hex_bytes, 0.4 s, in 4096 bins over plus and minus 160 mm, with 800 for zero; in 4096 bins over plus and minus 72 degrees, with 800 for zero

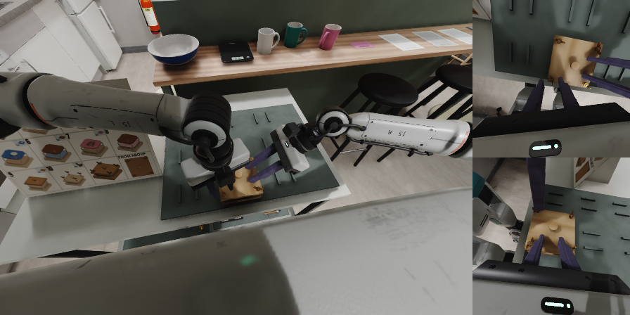R 49 450 231, -65 75 -12, -19 0 98, 38. L -39 418 163, 0 100 0, 88 0 48, 37. Base. Head -10 57. Camera 525, 0 84 54, 100 0 0

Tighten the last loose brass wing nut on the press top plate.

800800800800800800B437F67FC8337FA8097C8B55800800800800800
